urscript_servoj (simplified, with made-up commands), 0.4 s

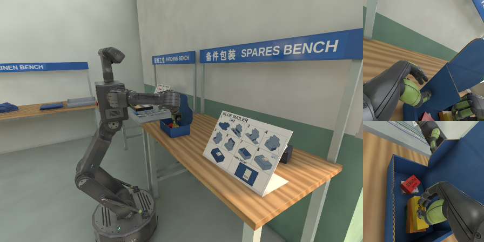R joints 90 41 -108 110 66 -33 26, 467 -51 81, 5 6 -100, 57 82 8, 12, tips 15 34 124, 24 60 125, 6 61 125, -10 40 66, -21 39 59. L joints 58 56 -74 96 122 -14 22, 552 120 152, 1 -93 -38, -100 -1 0, 22, tips 15 -28 123, 23 -64 125, 6 -65 124, -9 -40 59, -22 -41 53. Torso joints 453. Base. Camera -72 -1293 543, 41 86 -31, 90 -44 -3
right: servoj([1.5736, 0.7154, -1.8893, 1.9128, 1.1505, -0.5839, 0.4491])
right: rq_move(224)
right: set_thumb([0.015, 0.034, 0.124])
right: set_index([0.024, 0.060, 0.125])
right: set_middle([0.006, 0.061, 0.125])
right: set_ring([-0.010, 0.040, 0.066])
right: set_little([-0.021, 0.039, 0.059])
left: servoj([1.0128, 0.9721, -1.2888, 1.6707, 2.1371, -0.2415, 0.3926])
left: rq_move(198)
left: set_thumb([0.015, -0.028, 0.123])
left: set_index([0.023, -0.064, 0.125])
left: set_middle([0.006, -0.065, 0.124])
left: set_ring([-0.009, -0.040, 0.059])
left: set_little([-0.022, -0.041, 0.053])
set_torso([0.453])
set_base([0.000, 0.000, 0.0000])

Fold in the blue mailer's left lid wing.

right: servoj([1.5559, 0.7142, -1.8948, 1.9073, 1.1288, -0.5767, 0.4585])
right: rq_move(211)
right: set_thumb([0.016, 0.029, 0.126])
right: set_index([0.024, 0.060, 0.126])
left: servoj([0.8870, 1.0354, -1.1132, 1.6498, 2.2420, -0.3628, 0.2487])
left: rq_move(193)
left: set_thumb([0.015, -0.027, 0.124])
left: set_index([0.023, -0.066, 0.125])
left: set_middle([0.006, -0.067, 0.124])
left: set_ring([-0.010, -0.040, 0.064])
left: set_little([-0.021, -0.039, 0.059])
set_base([0.000, 0.000, 0.0002])
